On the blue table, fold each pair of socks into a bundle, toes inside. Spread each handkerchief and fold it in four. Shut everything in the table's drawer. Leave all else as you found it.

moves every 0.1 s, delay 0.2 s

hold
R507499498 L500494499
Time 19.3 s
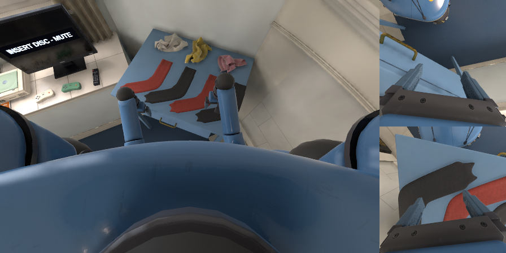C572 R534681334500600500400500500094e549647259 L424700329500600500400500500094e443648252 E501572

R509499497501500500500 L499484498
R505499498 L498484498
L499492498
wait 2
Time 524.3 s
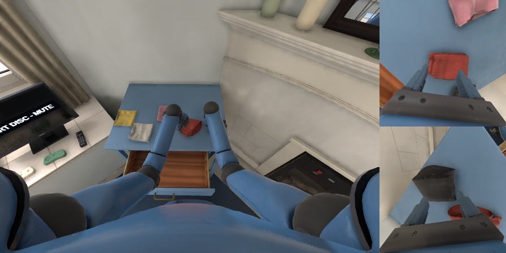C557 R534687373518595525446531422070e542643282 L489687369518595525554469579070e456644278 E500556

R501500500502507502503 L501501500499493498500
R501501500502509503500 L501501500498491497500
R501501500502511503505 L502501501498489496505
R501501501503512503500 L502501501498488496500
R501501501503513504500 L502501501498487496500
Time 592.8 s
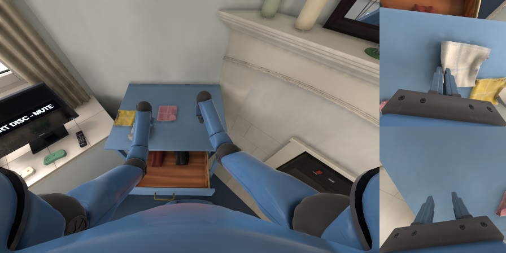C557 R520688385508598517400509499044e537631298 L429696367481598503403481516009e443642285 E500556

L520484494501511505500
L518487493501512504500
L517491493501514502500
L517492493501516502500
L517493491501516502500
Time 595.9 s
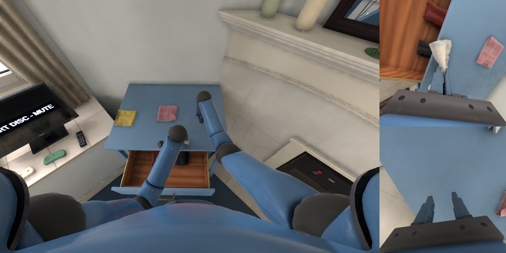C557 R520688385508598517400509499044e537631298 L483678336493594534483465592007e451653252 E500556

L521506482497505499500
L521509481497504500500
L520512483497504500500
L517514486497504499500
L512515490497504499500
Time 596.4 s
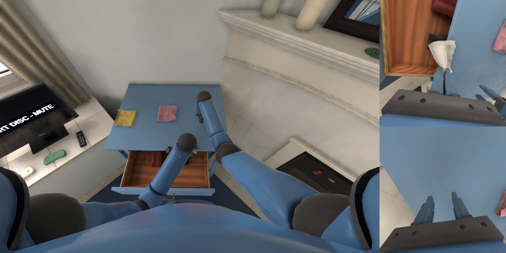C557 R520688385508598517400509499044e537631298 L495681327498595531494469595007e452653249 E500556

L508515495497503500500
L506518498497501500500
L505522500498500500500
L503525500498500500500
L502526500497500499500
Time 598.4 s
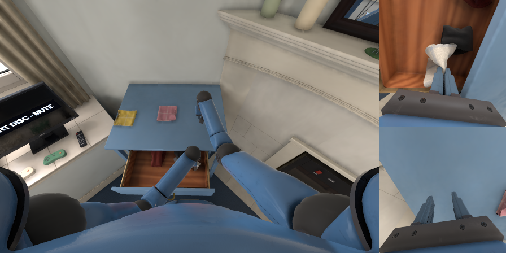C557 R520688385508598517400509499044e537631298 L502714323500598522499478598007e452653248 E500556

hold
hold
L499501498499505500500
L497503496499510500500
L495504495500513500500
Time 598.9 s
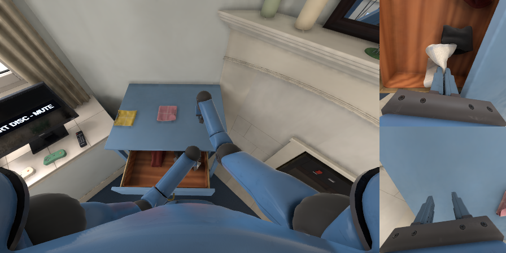C557 R520688385508598517400509499044e537631298 L502714323500598522500478598007e452653248 E500556

L494505494500515500500
L494506492500516500500
L494506492500517500500
L493506492500517500500
L493505492500517500500
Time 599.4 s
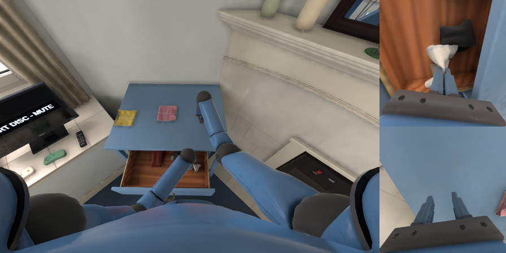C557 R520688385508598517400509499044e537631298 L499717320506598520526479594007e449654245 E500556

L493505493499516500500
L493505493499516500500
L494504493500515500500
L494503493500514501500
L494503493500514501500
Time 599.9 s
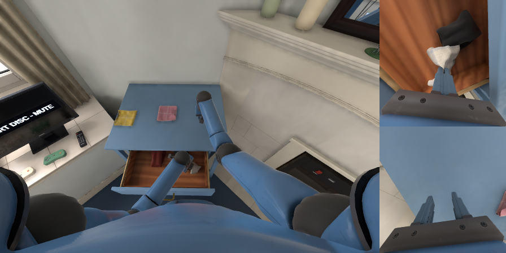C557 R520688385508598517400509499044e537631298 L495720316511598516554480582003e445654240 E500556

L493503493499514501500
L493504493499514501500
L493504493499515501500
L492504493500515500500
L491503494500515500500
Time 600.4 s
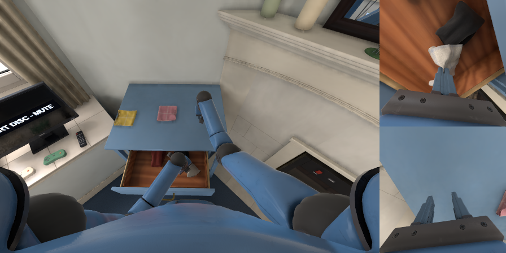C557 R520688385508598517400509499044e537631298 L492722312514598512575482564003e443654237 E500556

L490504494499516501500
L489505494499517502500
L486507494499517502500
L483508495499517502500
L482508495500517502500
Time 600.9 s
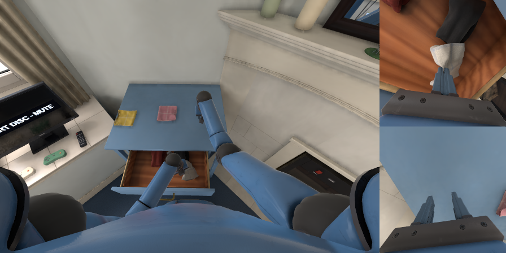C557 R520688385508598517400509499044e537631298 L486725309515599506591484538003e442654234 E500556

L482508496500517502500
L484507497500515502500
L488505497500512502500
L493503498500507502500
hold
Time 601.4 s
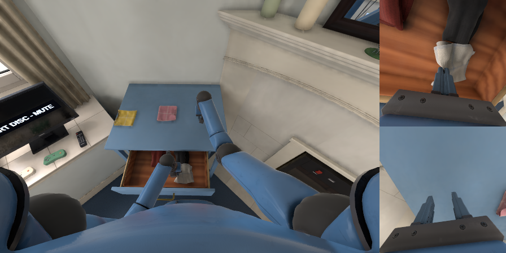C557 R521688385508598517400509499044e537631298 L477729306513599501599487510003e442654233 E500556

L500500500
hold
hold
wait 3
L496502500
L491505500500501501500
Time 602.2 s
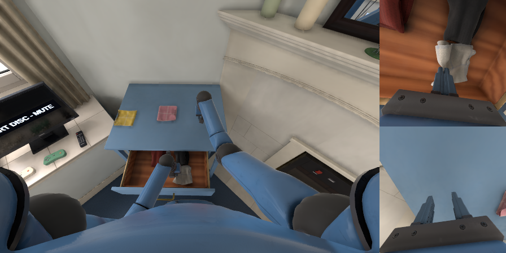C557 R520688385508598517400509499044e537631298 L476730306511599501599489506003e442654232 E500556

L488508499
L486509499500502502500
L485509499499502502500
L485509500500502502500
L485509500500502502500
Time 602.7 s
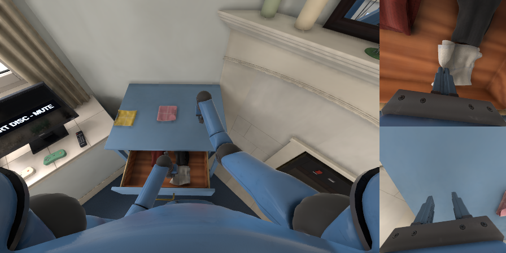C557 R520688385508598517400509499044e537631298 L470733306509600500599491503003e442654232 E500556

L486508499500501502500
L487507500500500502500
L487507500500500502500
L487507500500500502500
L488506500500500503500
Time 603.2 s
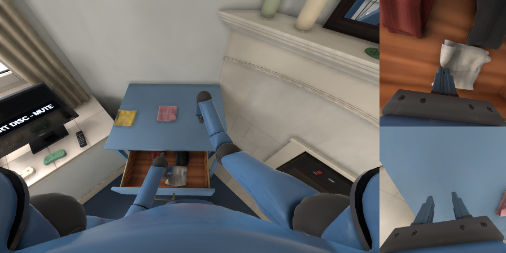C557 R520688385508598517400509499044e537631298 L462738306506600500600494502003e443654232 E500556

L489506500
L489506500500500502500
L490506500500500502500
L491505500500500502500
L492504500
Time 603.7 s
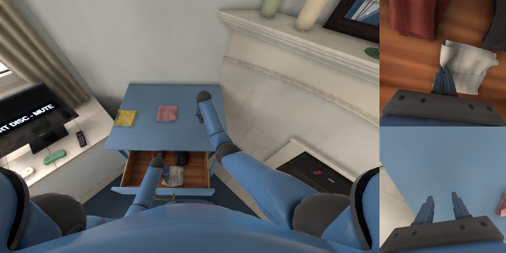C557 R520688385508598517400509499044e537631298 L456742306502600499600498502003e443654232 E500556

L494503500500500501500
L497502500
L499501500
hold
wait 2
L499500500501500501506
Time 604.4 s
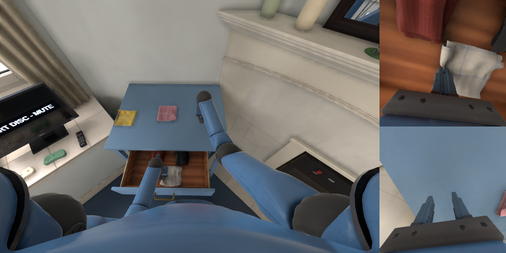C557 R520688385508598517400509499044e537631298 L453744306501600499600499502003e444654233 E500556

L498500500501500501510
L498500500500500502500
L498500500500500502516
L498500500500500502500
L497499500500499502507
L497499500501498502500
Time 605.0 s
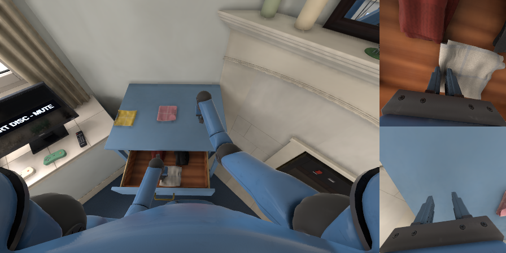C557 R520688385508598517400509499044e537631298 L452744306498600500600502502019e444654233 E500556

L497499499501498502508
L496499499500498502500
L496498500499497502504
L497496500500496502500
L498493500500496501503
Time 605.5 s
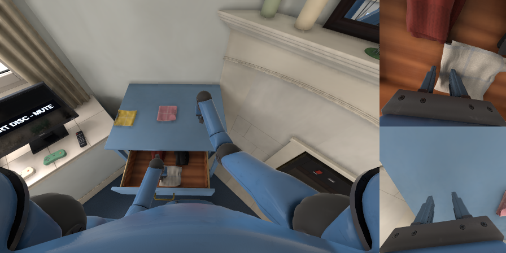C557 R520688385508598517400509499044e537631298 L450743306494600500600506505034e444654232 E500556

L498489500500496500500
L498484500500495500500
L498480499500492500500
L498477500500488500500
L497473501500486499500
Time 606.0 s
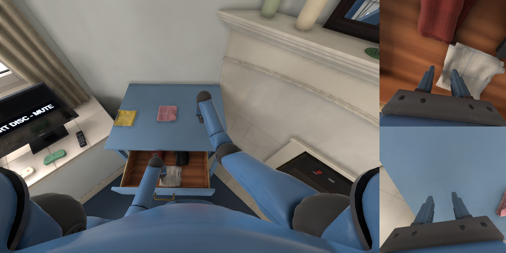C557 R520688385508598517400509499044e537631298 L449738306493600500599507513041e443654231 E500556

L497469501500485499500
L498471500500486499500
L498477500500488500500
L498487500
hold
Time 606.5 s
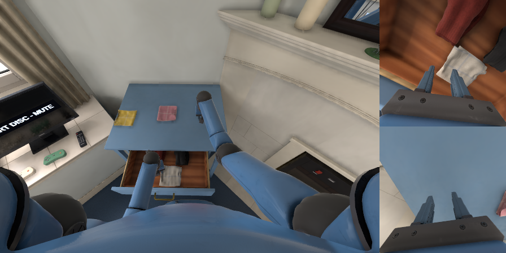C557 R520688385508598517400509499044e537631298 L448723306495600499593506537041e443653228 E500556

hold
hold
R503499498 L500492501501495499500
R506498495501500500500 L500483502502490498500
R507498494 L500477502503487498500
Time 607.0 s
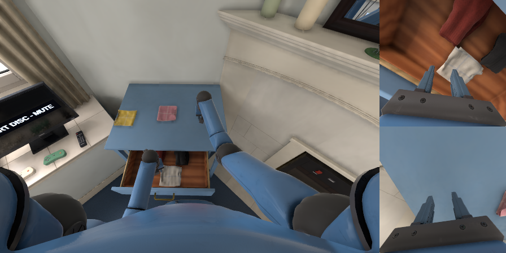C557 R521688385508598517400509499044e537631298 L447720306494600498590506543041e444653228 E500556

R508497493 L500473502503485498500
R509497492501500501500 L500472502503484498500
R509497492 L499473503503483497500
R510498492 L499475504503483497500
R510497492501500500500 L499478504503484498500
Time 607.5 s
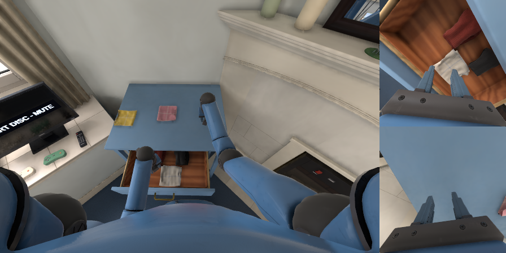C557 R525686381507598519400508499044e539635294 L447706307499600503575499566041e444653226 E500556

R510497491501500501500 L499482505503485498500
R510497491 L499486507503484498500
R511498491500500501500 L499489510504484498500
R512498491501500502500 L499489513504484498500
R513498490 L499490516503484497500
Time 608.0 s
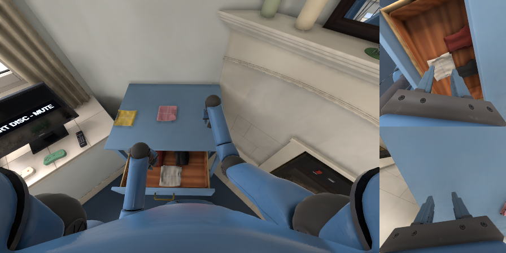C557 R530685377506598520400506499044e542639288 L446696311501600509551491586041e444653227 E500556

R513497490501500501500 L499490519503485497500
R513497490500500501500 L499491520503486498500
R513498489500500501500 L499491522503486498500
R513497489501500501500 L499492523503486498500
R513497488501500502500 L499493524503486498500
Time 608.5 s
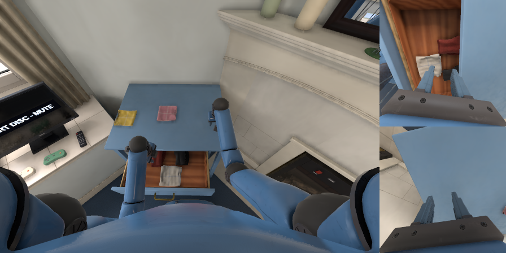C557 R538684371503598521400504499044e546643282 L446691320502599516524484596041e444654233 E500556

R512498489 L500495524503487498500
R512498489500500501500 L500496524503487498500
R511498490 L499497522502486498500
R511498490500500501500 L499498521502486498500
R510498491 L499499522502486497500
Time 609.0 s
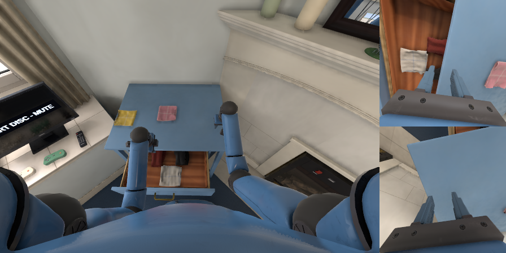C557 R544682365501597522400501499044e549647276 L445688333501598522497478598041e444654243 E500556

R510498490501500500500 L499499522502486496500
R510498490 L499499522502486496500
R510498491 L499499522502486496500
R510499491 L499500522502486496500
R510498491501500500500 L499500522502486496500
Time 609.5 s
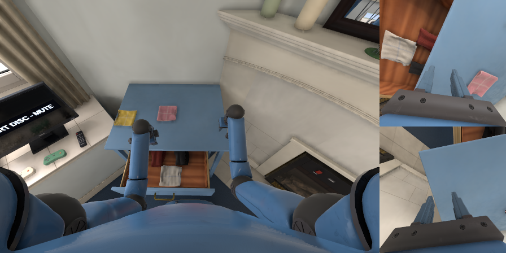C557 R550681360500597523400500499044e552649271 L445687346501597525470476592041e444653253 E500556

R509498491 L499499523502487496500
R509499491 L499499524501487496500
R509499491 L500500524501487496500
R508498491 L500500524502487497500
R508498492501500500500 L499499523502486497500
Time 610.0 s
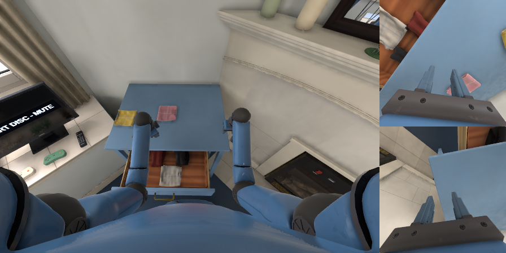C557 R555681355500597524400500499044e553650266 L444687359501596528445478581041e444651264 E500556

R508498492 L499499524502485496500
R507499492 L499499524502485495500
R507499492 L499500524502485495500
R507499493 L499500524502485495500
R506499493501500500500 L499500524502485495500
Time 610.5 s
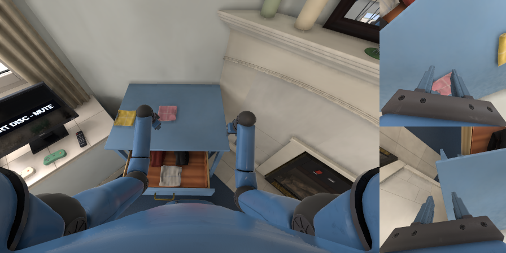C557 R560680351500597525400500499044e554651262 L444687372501595531424480562041e444647274 E500556

R505499493 L499500525501485494500
R505499493 L499502526500486493503
R506498494 L499504527500486492500
R506499494 L499506528501485491500
R505499494501500500500 L499506528501484491500
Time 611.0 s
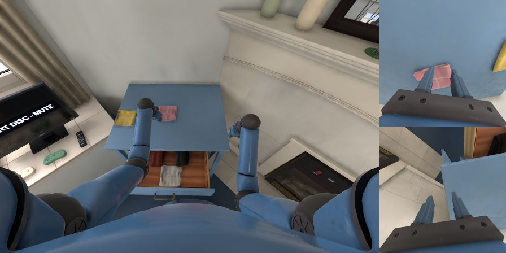C557 R563679347500596526400500499044e554652258 L443688386502594533408489537041e444641286 E500556

R504499493 L499506527500484492500
R504499494 L500506525500486492500
R504499495 L500506523501487492500
R503499496 L499505519501489494500
R502499497 L499503515500491495503
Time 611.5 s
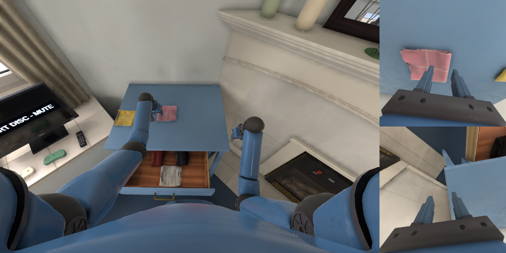C557 R565679344500596527400500499044e555653255 L443692401508594535401505509044e442631300 E500556

R501499498 L500501508500495497500
hold
R501500499
L500499500
hold
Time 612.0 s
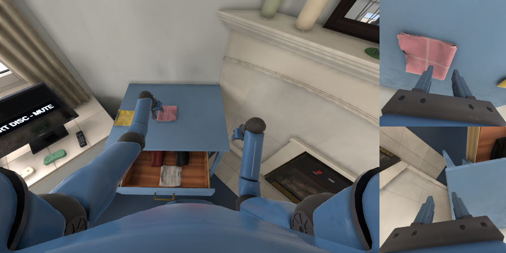C557 R566679343500596527400500499044e555653254 L443694406510593536401511498047e441624306 E500556

hold
L500500499
L500500496 B503500500
L501500492 B507500500
L501500490 B511500501
L501501490 B513500501
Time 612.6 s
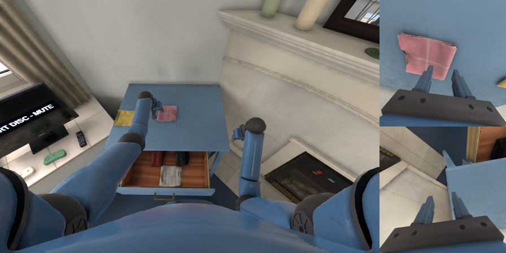C557 R566679343500596527400500499044e555653254 L443693406510593536401511499047e441625306 E500556

L500502489 B513500501
L500501489 B512500500
L501499489 B510500500
L501498492 B507500500
L500499495
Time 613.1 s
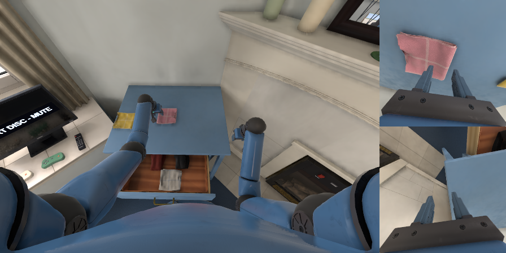C557 R567679342500596527400500499044e555653253 L443694399510593536401511499047e441632298 E500556

hold
hold
hold
hold
hold
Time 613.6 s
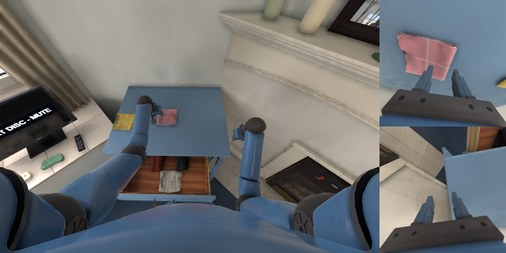C557 R566679343500596527400500499044e555653254 L443694397510593536401511499047e441634297 E500556

L501505504498500500500
L502508507496501500500
L502509507495501500500
L502510506496501500500
L501510505
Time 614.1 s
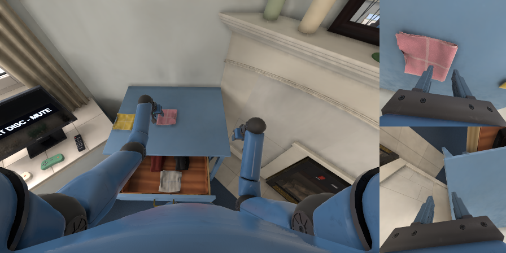C557 R566679343500596527400500499044e555653254 L443696399510594533401511499047e441630300 E500556

L500508503
L500506502
L500505501
L500503501
hold
